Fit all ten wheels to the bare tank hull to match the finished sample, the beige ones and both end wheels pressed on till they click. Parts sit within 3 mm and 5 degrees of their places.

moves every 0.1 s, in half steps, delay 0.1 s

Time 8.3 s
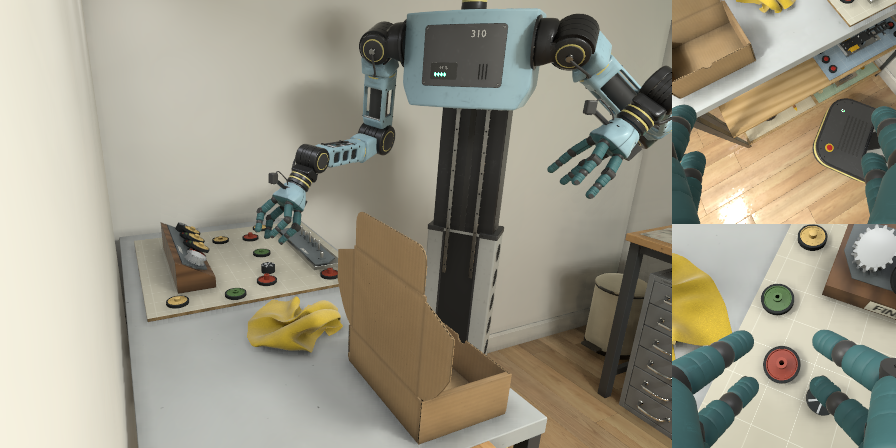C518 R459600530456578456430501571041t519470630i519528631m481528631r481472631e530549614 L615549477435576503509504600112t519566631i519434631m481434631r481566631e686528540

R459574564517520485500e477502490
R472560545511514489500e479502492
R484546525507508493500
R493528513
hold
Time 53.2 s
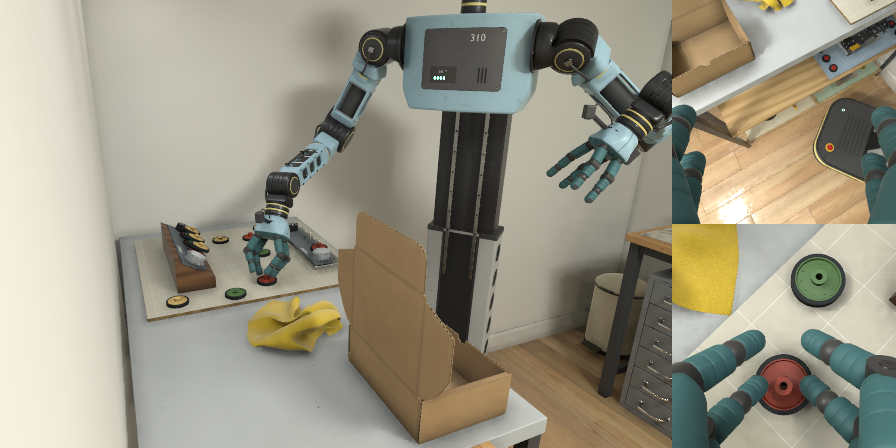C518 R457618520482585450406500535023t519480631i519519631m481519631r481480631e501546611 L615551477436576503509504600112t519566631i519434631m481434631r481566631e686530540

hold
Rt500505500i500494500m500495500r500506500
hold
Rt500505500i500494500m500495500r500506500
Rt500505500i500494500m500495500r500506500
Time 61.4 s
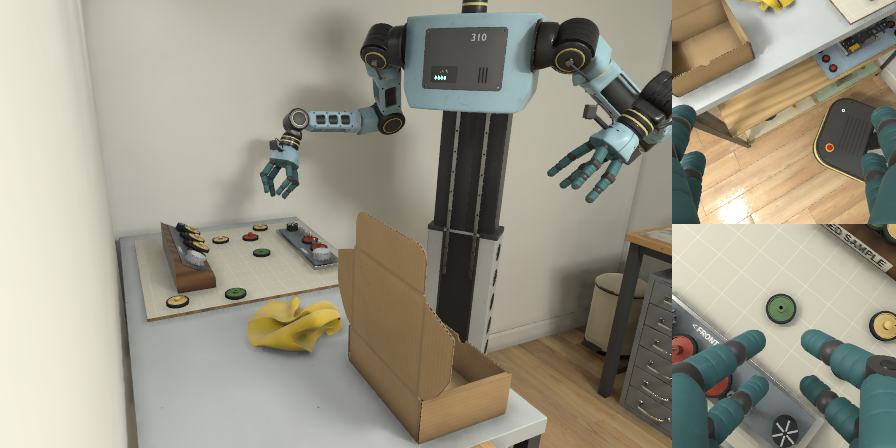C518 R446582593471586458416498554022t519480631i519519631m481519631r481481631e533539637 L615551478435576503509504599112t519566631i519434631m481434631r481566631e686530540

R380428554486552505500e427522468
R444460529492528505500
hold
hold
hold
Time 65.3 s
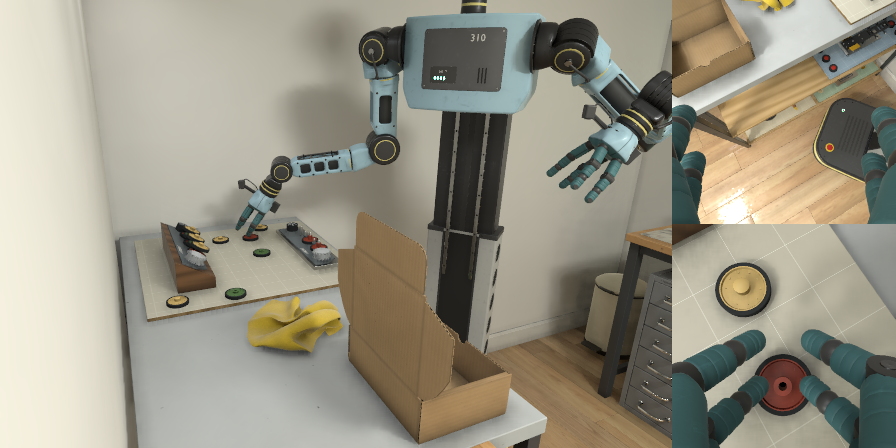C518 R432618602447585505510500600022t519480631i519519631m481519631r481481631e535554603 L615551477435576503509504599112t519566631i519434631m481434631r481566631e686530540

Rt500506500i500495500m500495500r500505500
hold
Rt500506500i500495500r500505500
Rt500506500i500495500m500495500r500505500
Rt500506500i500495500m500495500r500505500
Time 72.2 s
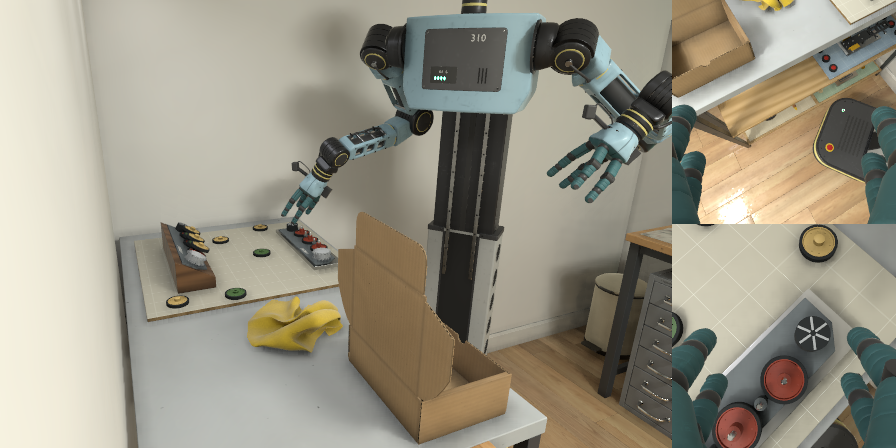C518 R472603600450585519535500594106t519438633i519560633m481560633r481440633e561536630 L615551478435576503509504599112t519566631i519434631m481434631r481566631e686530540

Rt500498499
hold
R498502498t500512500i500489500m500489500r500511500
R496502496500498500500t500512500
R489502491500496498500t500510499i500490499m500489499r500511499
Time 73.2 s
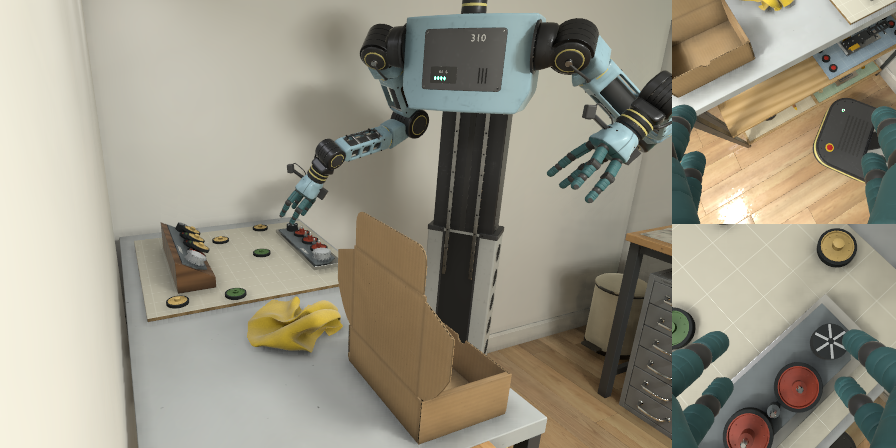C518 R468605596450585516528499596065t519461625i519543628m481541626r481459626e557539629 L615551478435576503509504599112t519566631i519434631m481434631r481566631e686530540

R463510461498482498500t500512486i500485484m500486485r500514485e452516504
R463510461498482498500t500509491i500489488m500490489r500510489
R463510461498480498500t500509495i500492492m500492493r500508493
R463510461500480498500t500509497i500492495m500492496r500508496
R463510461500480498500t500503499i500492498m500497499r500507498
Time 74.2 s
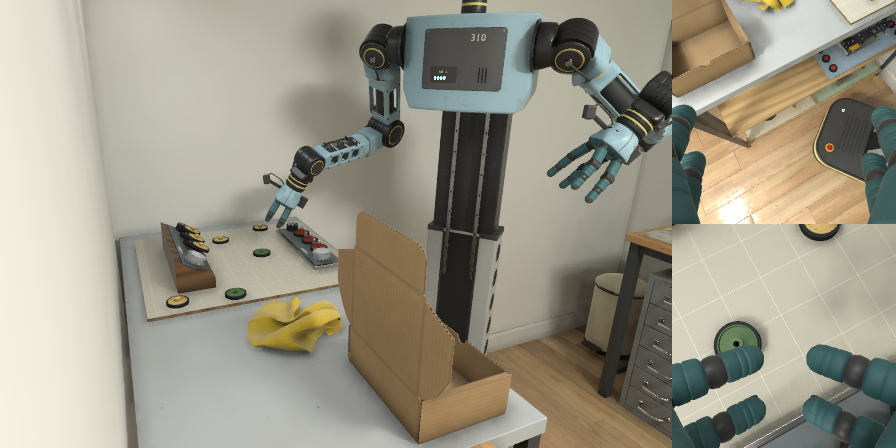C518 R453609580450587502502499600020t519482608i519518608m481518608r481482608e537545628 L615551477435576503509504600112t519566631i519434631m481434631r481566631e686530540

R465514461500482498500t500499501i500500501m500500501r500499501e451510490
R467514463500482498500
R467512465500482498500i500502502m500502502
R469514468500484498500
R476514472498486498500
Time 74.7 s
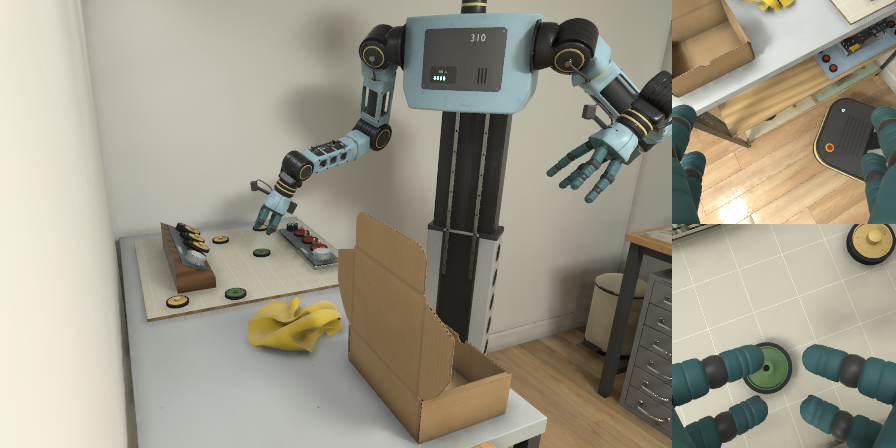C518 R447612572451587496490499599020t519482609i519518609m481518609r481482608e528547625 L615551477435576503509504599112t519566631i519434631m481434631r481566631e686530540

R480514478498488498500
R485512483
R489514491500494500500
R496514494
R500514498
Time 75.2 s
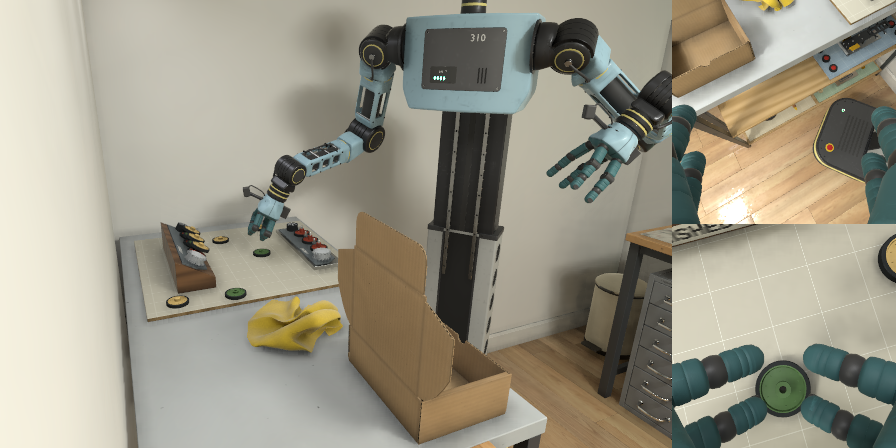C518 R443615569452588493484499599021t519482609i519518609m481518609r481481608e524548623 L615551477435576503509504599112t519566631i519434631m481434631r481566631e686530540

R500510500
hold
hold
hold
R500518500
R498534502
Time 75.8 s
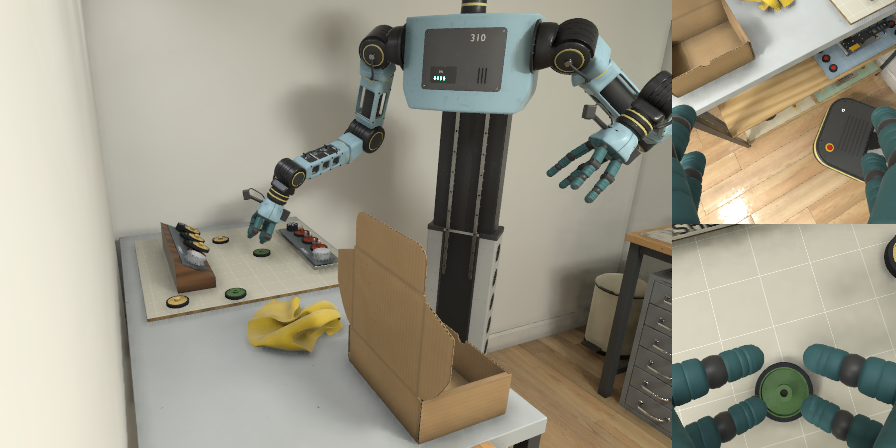C518 R443617569452587493483499599021t519482609i519518609m481518609r481481609e524548623 L615551477435576503509504599112t519566631i519434631m481434631r481566631e686530540

R498542502
R498538502
R500524500
hold
hold
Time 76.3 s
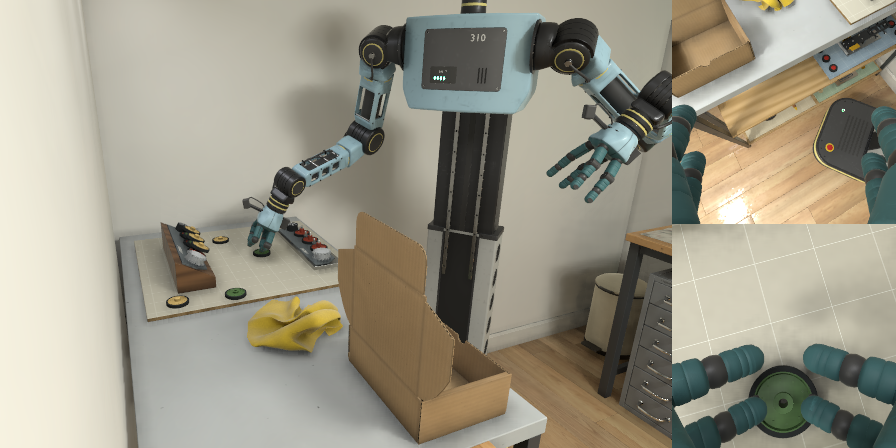C518 R443624569452588493484499599021t519482609i519518609m481518609r481481609e523549620 L615551477435576503509504600112t519566631i519434631m481434631r481566631e686530540

Rt500505501i500495500m500495500r500504501
hold
Rt500505500i500495500m500495500r500505500
Rt500506500i500495500m500495500r500505500
Rt500506500i500495500m500495500r500505500
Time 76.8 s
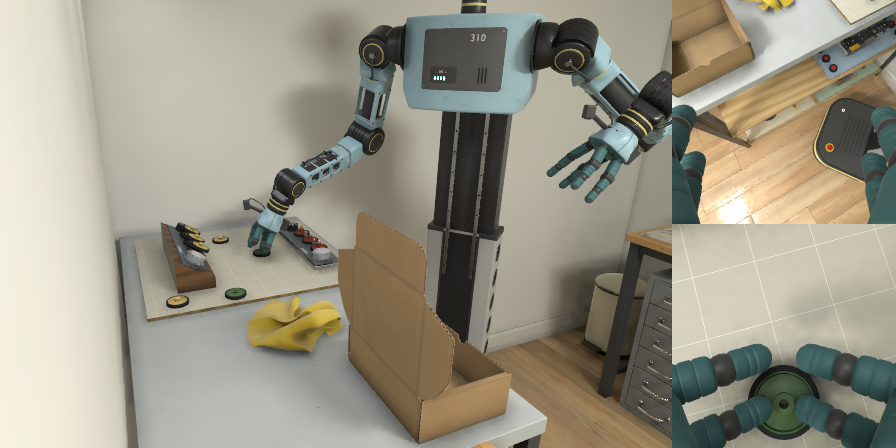C518 R443624569452587493484499599010t519487609i519514609m481513609r481486609e523549620 L615551477435576503509504600112t519566631i519434631m481434631r481566631e686530540

Rt500505500i500495500m500495500r500505500
Rt500506500i500495500m500495500r500505500
Ri500495500m500501500r500499500
R500500502t500501499i500499499m500498499r500501499
R500490502t500500498i500499498m500497498r500503498e497494508
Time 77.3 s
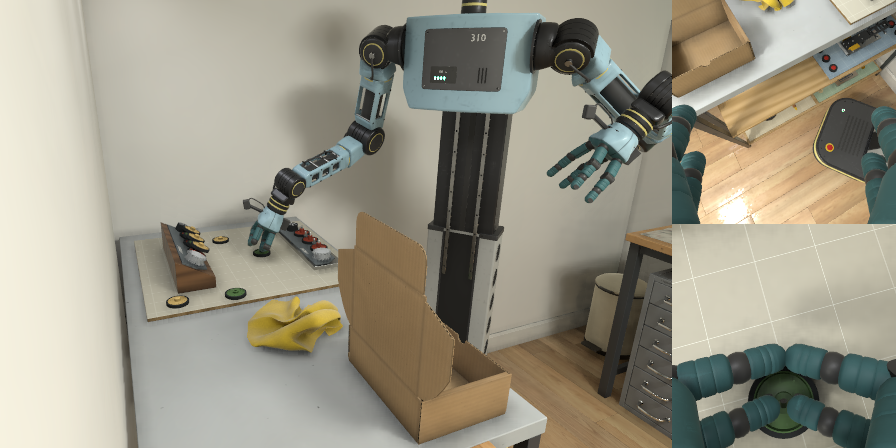C518 R443624569452588493483499599000t519495610i519508610m481510610r481489610e523549620 L615551477435576503509504599112t519566631i519434631m481434631r481566631e686530540

R506476505500502500500t500502498i500497498m500495498r500505498e503492516
R526462522500510500500i500497498
R550454540500518500500
R575452562500528500500
R591454575500534500500e603476537
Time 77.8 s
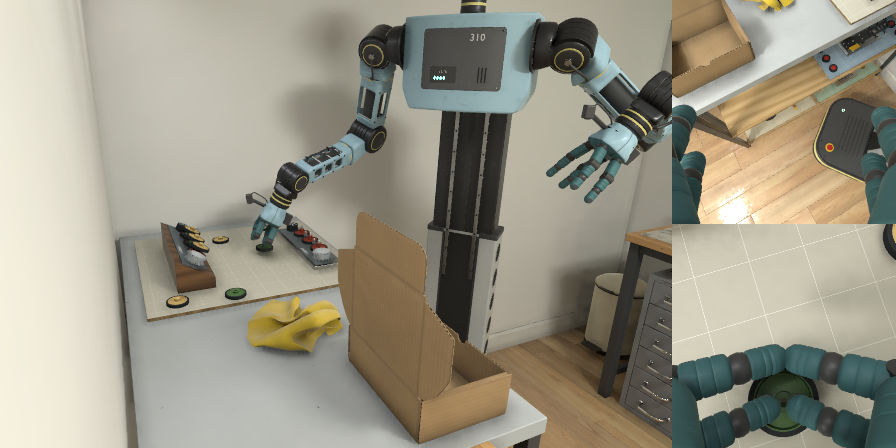C518 R448618572452588495489500599000t519495609i519507609m481509610r481490610e530547625 L615551477436576503509504600112t519566631i519434631m481434631r481566631e686530540

R599458582500538500500e613468535
R601462584500540500500e615460529
R595472578502538500500t500501499e610458517
R584482569502534500500e595460508
R558500549502524500500i500498499
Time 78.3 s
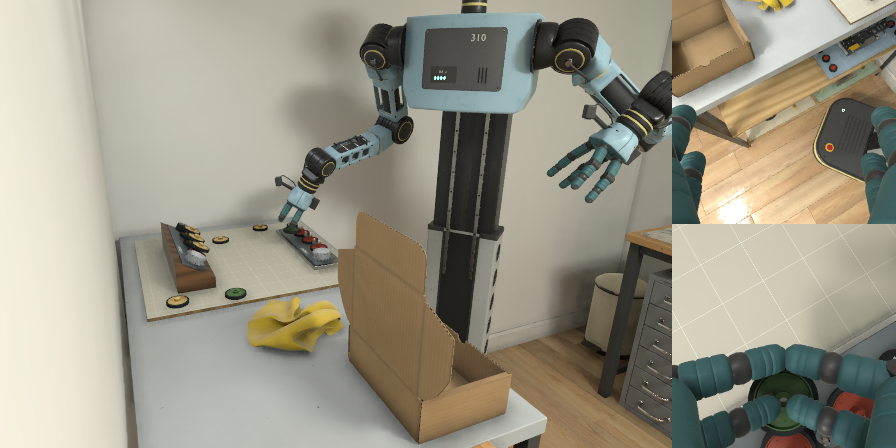C518 R467610588452588507514500599000t519495609i519507609m481509610r481490610e552540630 L615551478435576503509504599112t519566631i519434631m481434631r481566631e686530540

R535514529t500501499
R515518515
hold
hold
hold
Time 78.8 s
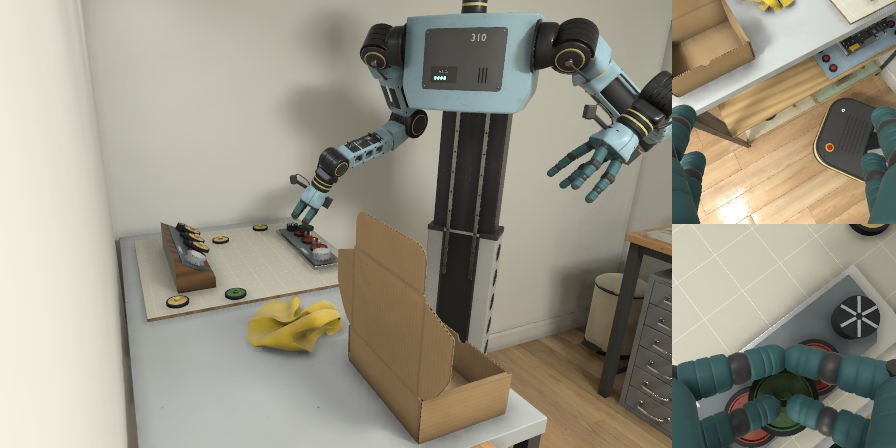C518 R474612593453588511522500598000t519494609i519507609m481509610r481490610e557538630 L615551477435576503509504599112t519566631i519434631m481434631r481566631e686530540

hold
R500502500
R500504500
R500510500
R498514500
R498520500t500500499i500499498
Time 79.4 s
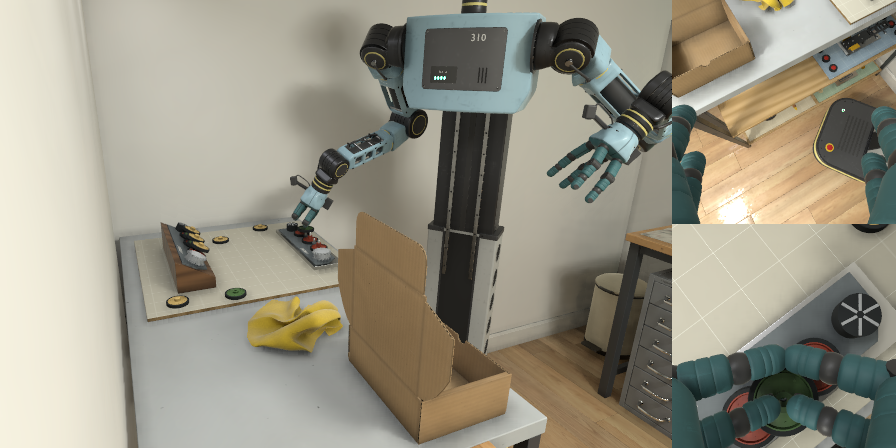C518 R474613593453588511522499598000t519494609i519507609m481509610r481490610e557538629 L615551477435576503509504599112t519566631i519434631m481434631r481566631e686530540

R498524500
R500518500i500499499
hold
hold
Ri500498499
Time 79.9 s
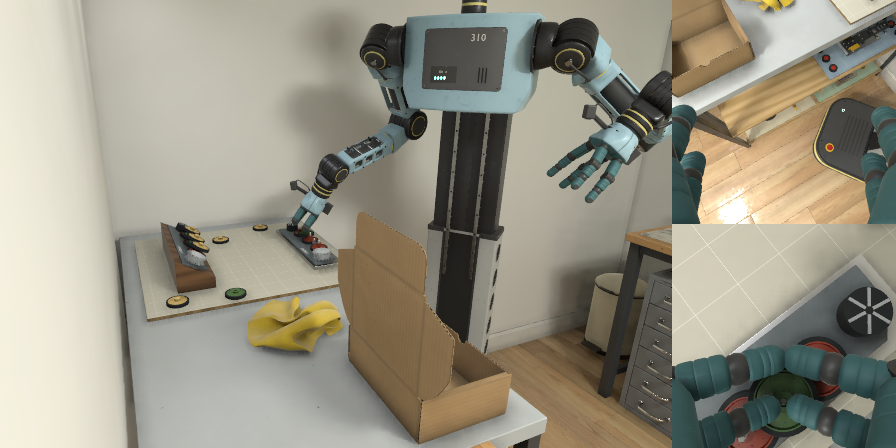C518 R474616593453588511522499598000t519494608i519507608m481509610r481490610e557539628 L615551477435576503509504599112t519566631i519434631m481434631r481566631e686530540

Rt500501499
hold
Rt500500499i500500499m500497498r500503498
Rt500495500i500505500m500502498r500499498
Rt500489501i500510501m500507499r500493499
Rt500488501i500511501m500509499r500492499
Rr500493500
Rt500497500i500504500
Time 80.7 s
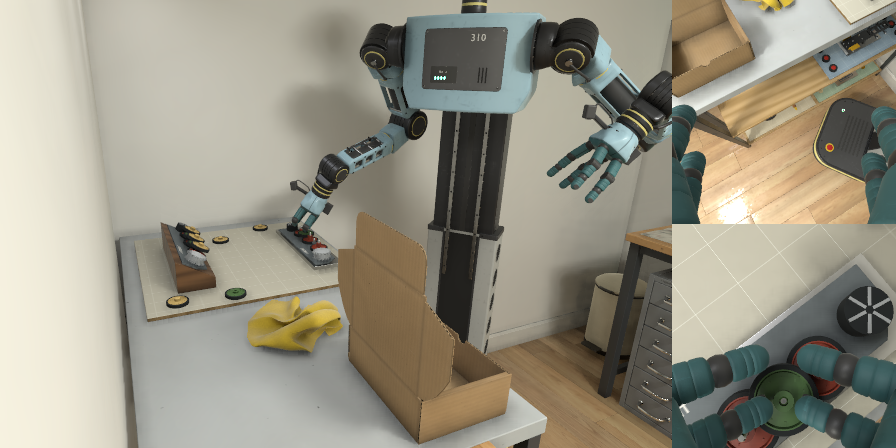C518 R474616593453588511522499598019t519482609i519517609m481517609r481483609e557539628 L615551477435576503509504599112t519566631i519434631m481434631r481566631e686530540

Ri500501500
hold
R498494500
R498482498
R491474483500494500500e493500507
R480476455500484502500e474510504
R467482422500472502500e453522496
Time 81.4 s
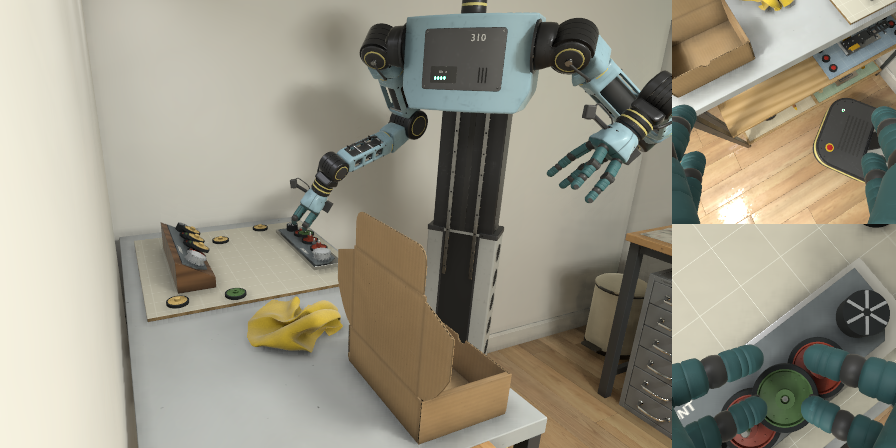C518 R473613592453588510521499598021t519481609i519519609m481518609r481481609e556539629 L615551478435576503509504599112t519566631i519434631m481434631r481566631e686530540

R457488395500462502500e437534485
R452492380500456502500e424538476
R449496372500452502500e415540471
R451498370498452502500e411536465
R451498370498452502500e408532460
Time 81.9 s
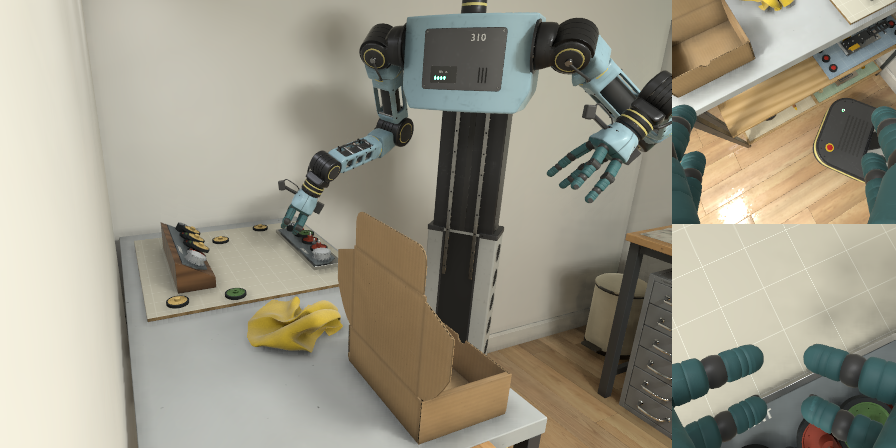C518 R464611570450587498494499600021t519481609i519519609m481518609r481481609e541547624 L615551477435576503509504600112t519566631i519434631m481434631r481566631e686530540

R451498370498452502500e408526454
R451500370498450500500e405522448
R451500370498450500500e407516442
R453502369498450500500e406512438
R453502369496450502500e410504431
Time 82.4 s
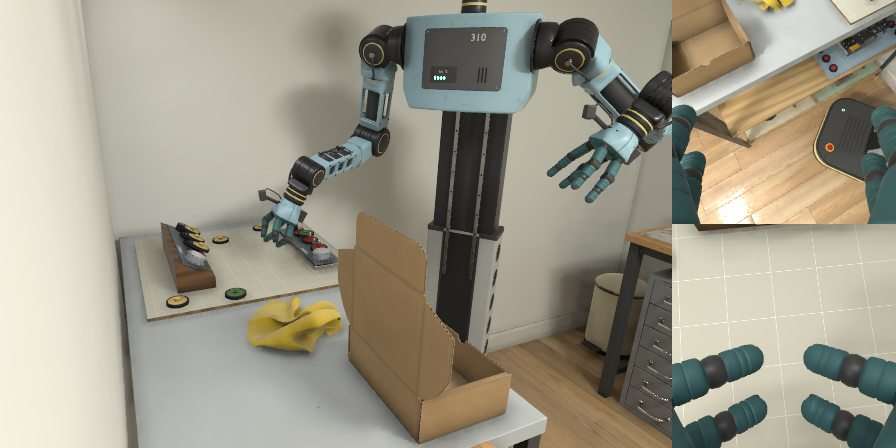C518 R454612543453586481461498592021t519481609i519519609m481518609r481481609e522551613 L615551477435576503509504600112t519566631i519434631m481434631r481566631e686530540

R453504369496450500500e411498425
R453504369496450500500e415490417
R455504369496450500500e416484411
R455506375496452500500
R460508383496456500500
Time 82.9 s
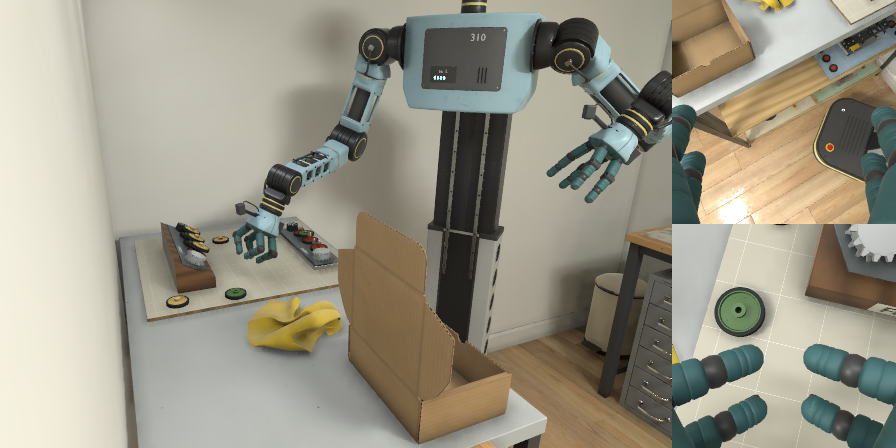C518 R445613515461586466432499573021t519481609i519519609m481519609r481481609e505550596 L615551477436576503509504600112t519566631i519434631m481434631r481566631e686530540

R468514406496464500500
R479518438496476500500
R489518467498486500500
hold
hold
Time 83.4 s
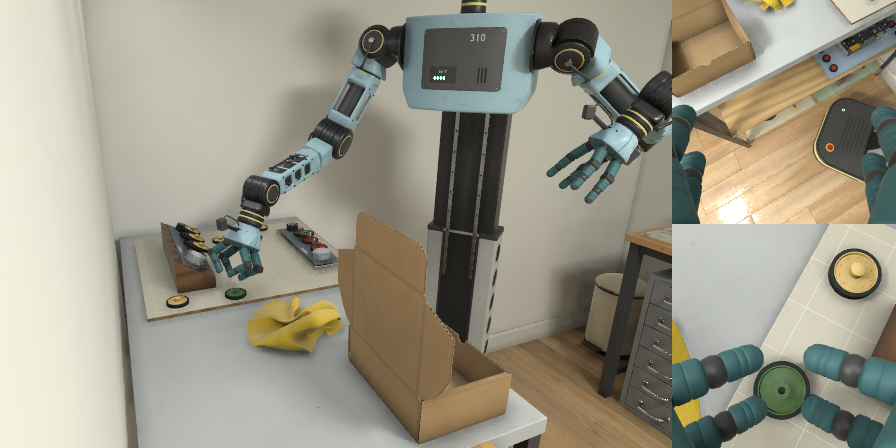C518 R440616500469585458419499559021t519481609i519519609m481519609r481481609e498546583 L615551477436576503509504600112t519566631i519434631m481434631r481566631e686530541

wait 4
R502500502
hold
hold
hold
R500514504
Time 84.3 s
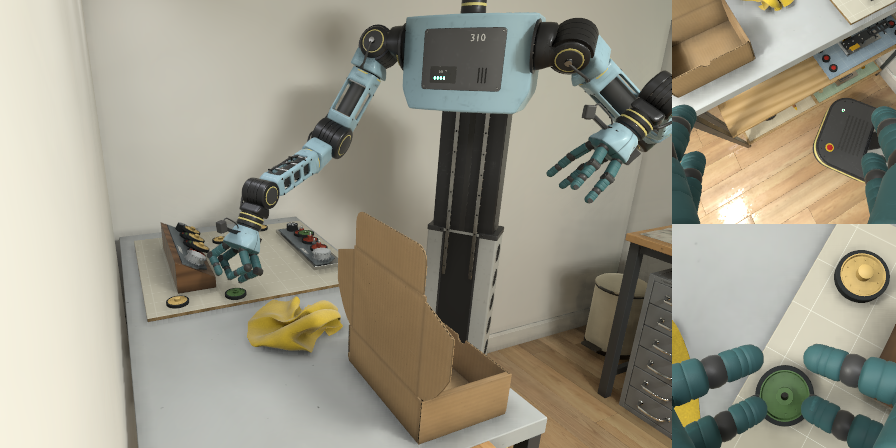C518 R440617499469585457419500558021t519481609i519519609m481519609r481481609e498546583 L615551477435576503509504600112t519566631i519434631m481434631r481566631e686530540

R500530504
R500538504
R500534502
R500522502
hold
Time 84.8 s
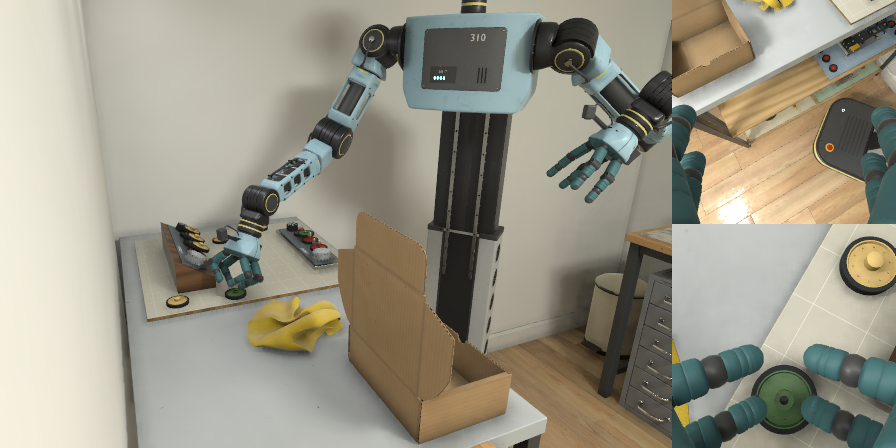C518 R440622500469585457419500558021t519481609i519519609m481519609r481481609e498545580 L615551477436576503509504600112t519566631i519434631m481434631r481566631e686530540

hold
Rt500505500i500495500m500495500r500505500
hold
Rt500505500i500495500m500495500r500505500
Rt500505500i500495500m500495500r500505500
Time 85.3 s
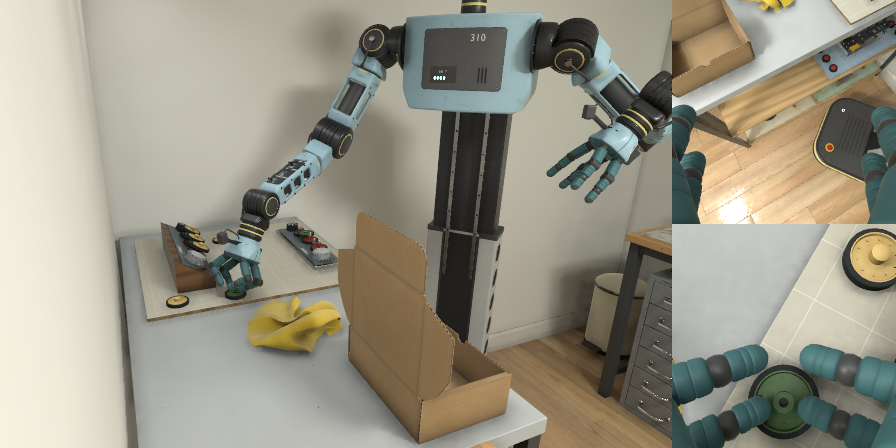C518 R440623500469585457419500558013t519486609i519515609m481515609r481485609e498545579 L615551477435576503509504600112t519566631i519434631m481434631r481566631e686530540

Rt500505500i500495500m500495500r500505500
Rt500505500i500495500m500495500r500505500
Rt500505500i500495500m500495500r500505500
Rt500505500i500495500m500497500r500503500
R500498502t500500499i500499500m500499499r500501499
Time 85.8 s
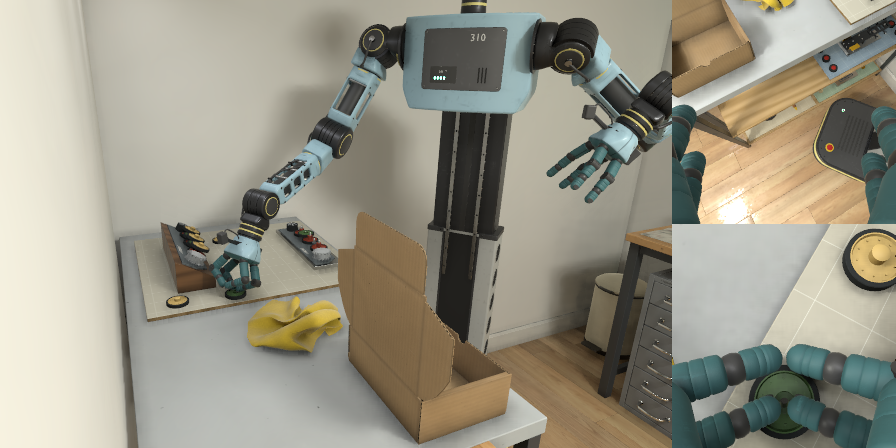C518 R440623500469585457419500558000t519493609i519508609m481510610r481490610e498545580 L615551477435576503509504599112t519566631i519434631m481434631r481566631e686530540

R500490502t500500499i500498498m500496497r500504497
R505478508i500499498m500497497r500503497
R517468533498496500500t500502498i500497497m500495496r500505496
R535464559498490500500m500494496
R552464588498486500500t500501499i500499499m500496497r500504497e515514627
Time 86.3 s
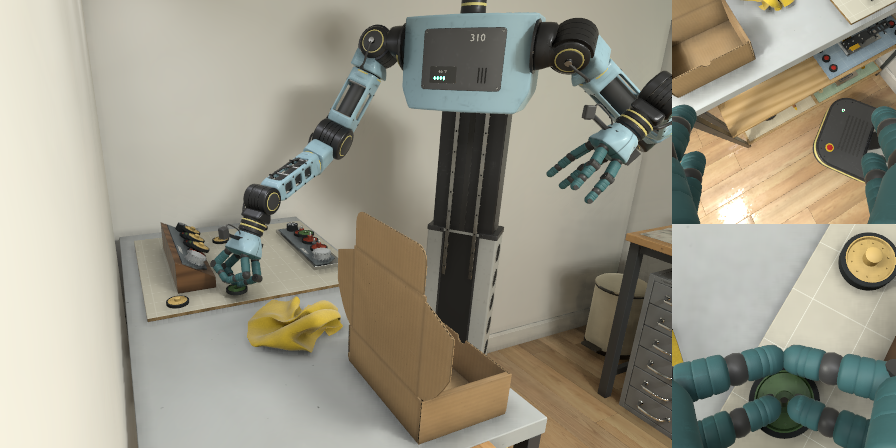C518 R442619503470585457418500557000t519494608i519506608m481510610r481490610e499547587 L615551477435576503509504600112t519566631i519434631m481434631r481566631e686530540

R565464603500484500500t500500501m500497498r500503498e516504641
R570468613500482500500
R574470614500480500500
R574472616500480500500t500500499
R574474616500480498500
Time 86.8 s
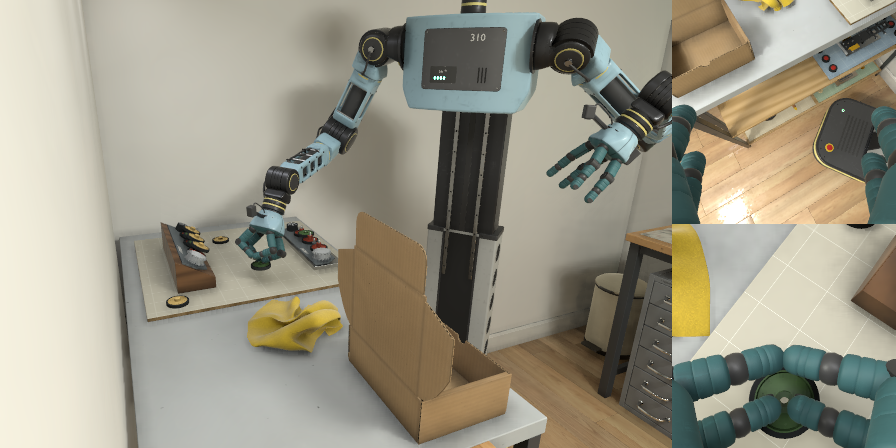C518 R455613525474585453412499547000t519493609i519507608m481510610r481490610e504546616 L615551477435576503509504600112t519566631i519434631m481434631r481566631e686530540

R574476618500480498500
R572478618500480498500
R572480618500480500500t500502499i500498498m500495496r500505496e522422615
R574482618500482500500i500497498e523414606
R574486618500482500500t500501500i500499500m500497498r500503498
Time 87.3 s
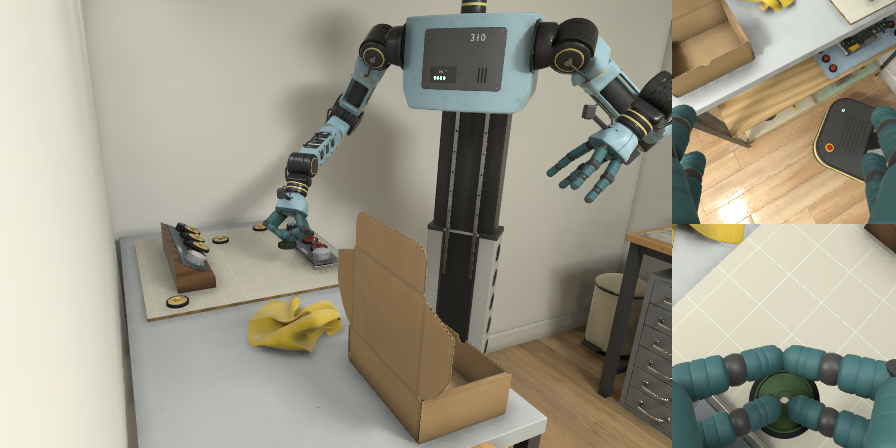C518 R470608548481585450406499535000t519493608i519506607m481510610r481490609e509533640 L615551478435576503509504599112t519566631i519434631m481434631r481566631e686530540

R574490616500482498500i500500501
R567498609500482498500i500501500
R560508597500484498500i500500499
R542520569500488500500
R523530540t500501499i500497498m500495496r500505496
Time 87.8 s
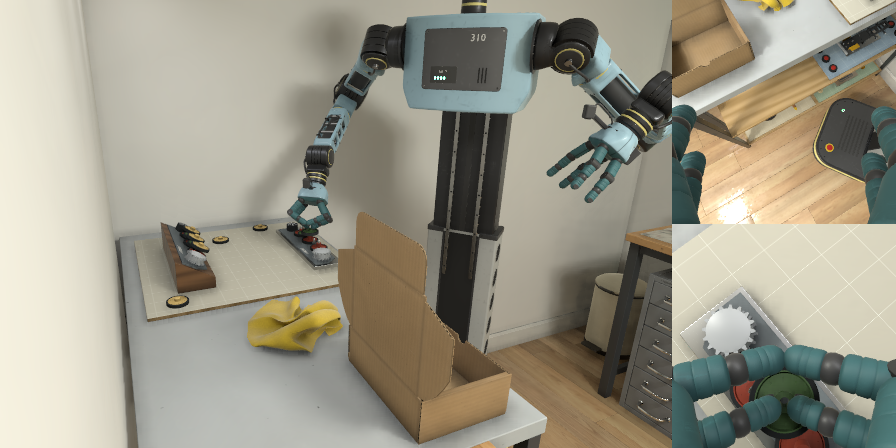C518 R484608569487585448403500524000t519493608i519507608m481510610r481490609e513516654 L615551478435576503509504599112t519566631i519434631m481434631r481566631e686530540

R509526517t500502499
Ri500497498
Rt500499500i500499500m500497498r500503498
Rt500499500i500499500
Ri500499500
Rt500501500i500500499
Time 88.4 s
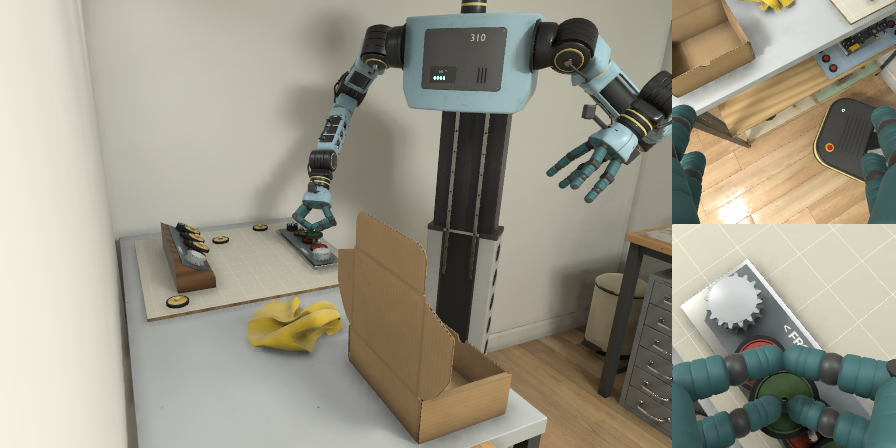C518 R485611571488585448403500523000t519493608i519507608m481510610r481490609e513516654 L615551478435576503509504599112t519566631i519434631m481434631r481566631e686530540

R500502500t500502499i500498498m500494496r500505496
R500504500i500497498
R500510500t500501500i500499500m500496498r500503498
R500514502m500497498
R500518502
R500522502
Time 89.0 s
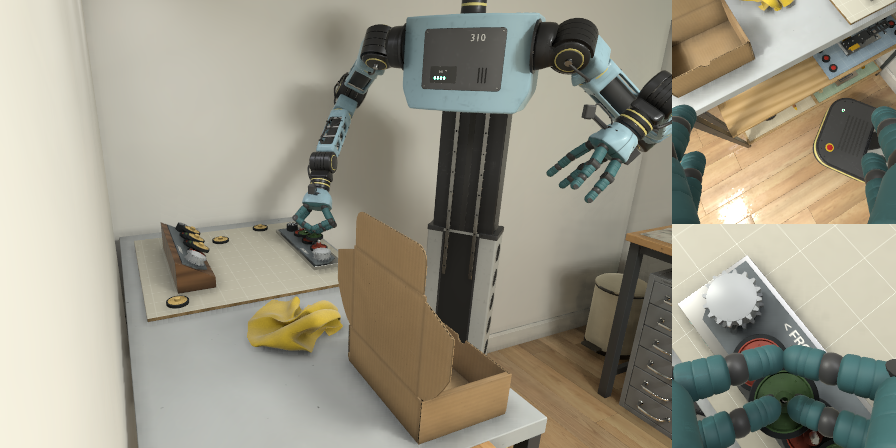C518 R485613571488585448403500523000t519493609i519507608m481510610r481490609e513517653 L615551478435576503509504599112t519566631i519434631m481434631r481566631e686530540

R500520500t500500499i500500499
R500514500
hold
Rt500501499i500498499m500496497r500504497
Rt500502499i500497498m500494496r500506496
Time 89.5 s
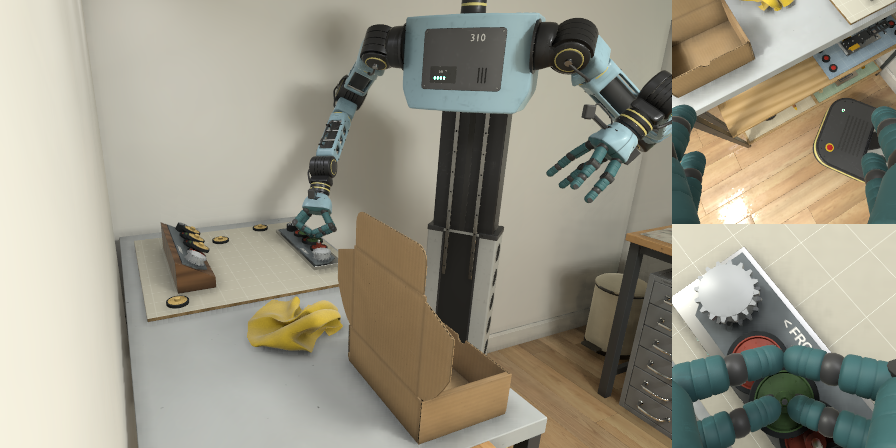C518 R485616571488585448403500523000t519493608i519507608m481510610r481490609e513519652 L615551478435576503509504599112t519566631i519434631m481434631r481566631e686530540

hold
Rt500500501i500500501m500497498r500503498
Ri500500501
R500502500
Rt500500499i500499499
Rt500502498i500497497m500495496r500505496
Rm500494496
Rt500501500i500499500m500496498r500503498
Ri500500501m500497498
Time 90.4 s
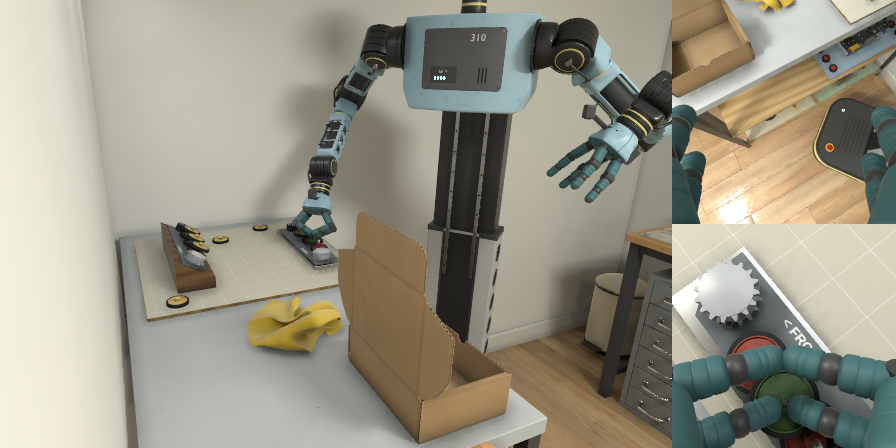C518 R485616571488585448403500523000t519493609i519507608m481510609r481490609e513519652 L615551478435576503509504599112t519566631i519434631m481434631r481566631e686530540

hold
Rt500500499i500500499
Rt500497500i500502500m500500499r500500499
Rt500492500i500508500m500505499r500495499
Rt500490501i500511501m500508500r500492500
Rt500492501r500492501
Rm500505500
Rt500498500
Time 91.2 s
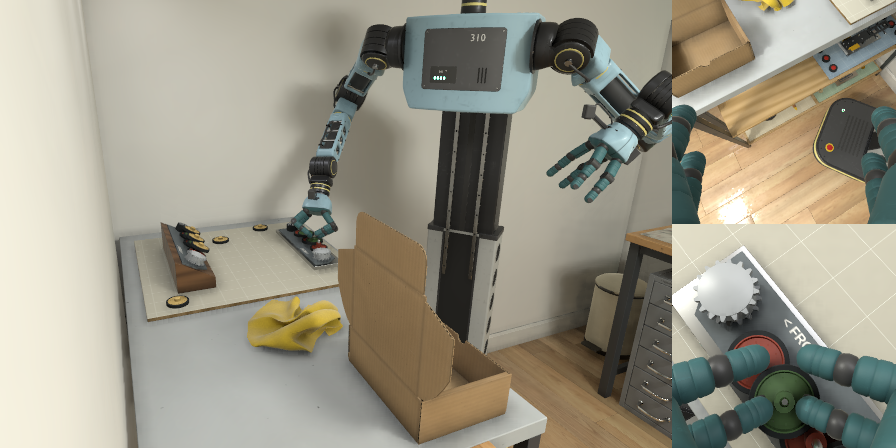C518 R485616571488585448403500523018t519483609i519517609m481517609r481483609e513519652 L615551478435576503509504599112t519566631i519434631m481434631r481566631e686530540

Rr500499500
R500498500
R498486500
R490474501500502500500
R462470507500510500500
R431476516500520500500
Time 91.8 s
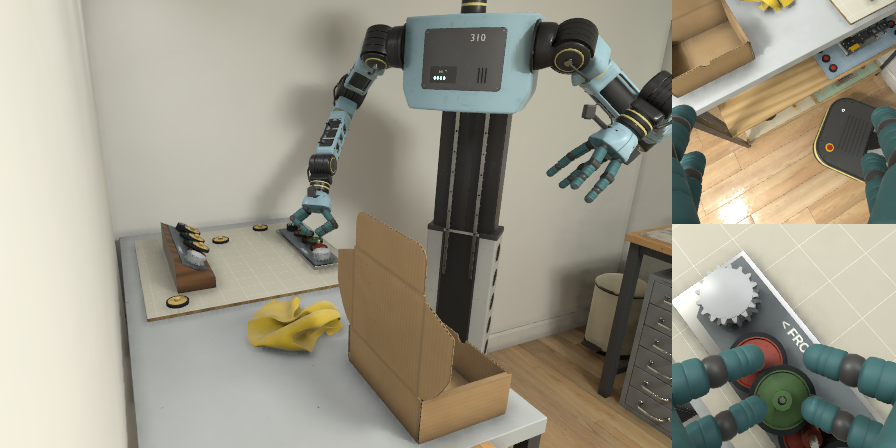C518 R483613571487585449403500524021t519482609i519518609m481518609r481482609e513517653 L615551478435576503509504599112t519566631i519434631m481434631r481566631e686530540

R398484525500530500500e476490498
R376490530500536500500e471496492
R366494533500540500500e469500489
R361496536500542502500e470508482
R361498536500542502500
